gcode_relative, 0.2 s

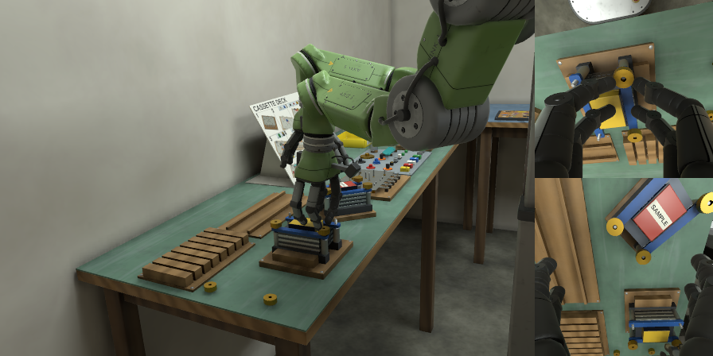R 416 -197 150, 0 0 -100, -100 0 0, 126, tips 18 -80 143, 18 80 143, -18 80 143, -18 -80 143. L 303 41 107, 9 -2 -100, 19 98 0, 18, tips 18 17 147, 18 -17 146, -18 -17 147, -18 17 147. Base. Camera -89 858 464, 50 -82 -28, -86 -50 -7

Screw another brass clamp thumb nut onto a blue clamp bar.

T2 G91 G1 X-0.5 Y8.2 Z-0.1 A0.2 B0.0 C25.5 S18.3
